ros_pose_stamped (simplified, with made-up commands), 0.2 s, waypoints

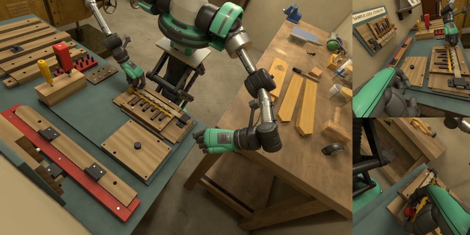R 361 -37 868, 1 -1 -100, -26 96 -1, 38, tips 14 20 124, 23 73 126, 6 74 126, -10 40 63, -22 39 58. L 504 403 989, -28 -23 -93, -57 82 -3, 12, tips 18 -28 107, 18 -66 108, 7 -44 74, -10 -40 66, -21 -39 59. Base. Camera 907 410 1515, -61 -20 -77, -54 82 21
right_pose: {position: {x: 0.3614, y: -0.0367, z: 0.8680}, orientation: {x: -0.132, y: 0.991, z: -0.006, w: 0.005}}
right_gripper: {position: 0.0384}
right_thumb: {thumb_x: 0.0144, thumb_y: 0.0200, thumb_z: 0.1244}
right_index: {index_x: 0.0235, index_y: 0.0729, index_z: 0.1255}
right_middle: {middle_x: 0.0065, middle_y: 0.0738, middle_z: 0.1256}
right_ring: {ring_x: -0.0101, ring_y: 0.0400, ring_z: 0.0630}
right_little: {little_x: -0.0219, little_y: 0.0395, little_z: 0.0583}
left_pose: {position: {x: 0.5039, y: 0.4028, z: 0.9893}, orientation: {x: 0.293, y: -0.938, z: 0.070, w: 0.170}}
left_gripper: {position: 0.0116}
left_thumb: {thumb_x: 0.0177, thumb_y: -0.0282, thumb_z: 0.1066}
left_index: {index_x: 0.0176, index_y: -0.0661, index_z: 0.1076}
left_middle: {middle_x: 0.0066, middle_y: -0.0436, middle_z: 0.0742}
left_ring: {ring_x: -0.0102, ring_y: -0.0401, ring_z: 0.0657}
left_little: {little_x: -0.0212, little_y: -0.0394, little_z: 0.0591}
base: {forward: 0.0000, left: 0.0000, turn_left: 0.000}

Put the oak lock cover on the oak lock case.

right_pose: {position: {x: 0.3614, y: -0.0366, z: 0.8680}, orientation: {x: -0.132, y: 0.991, z: -0.006, w: 0.005}}
right_gripper: {position: 0.0379}
right_thumb: {thumb_x: 0.0145, thumb_y: 0.0201, thumb_z: 0.1245}
right_index: {index_x: 0.0235, index_y: 0.0727, index_z: 0.1255}
right_middle: {middle_x: 0.0064, middle_y: 0.0740, middle_z: 0.1257}
right_ring: {ring_x: -0.0101, ring_y: 0.0400, ring_z: 0.0663}
right_little: {little_x: -0.0215, little_y: 0.0392, little_z: 0.0592}
left_pose: {position: {x: 0.5038, y: 0.4027, z: 0.9893}, orientation: {x: 0.293, y: -0.938, z: 0.070, w: 0.170}}
left_gripper: {position: 0.0121}
left_thumb: {thumb_x: 0.0177, thumb_y: -0.0280, thumb_z: 0.1072}
left_index: {index_x: 0.0176, index_y: -0.0654, index_z: 0.1084}
left_middle: {middle_x: 0.0066, middle_y: -0.0437, middle_z: 0.0740}
left_ring: {ring_x: -0.0102, ring_y: -0.0400, ring_z: 0.0656}
left_little: {little_x: -0.0216, little_y: -0.0394, little_z: 0.0584}
base: {forward: 0.0000, left: 0.0001, turn_left: 0.000}
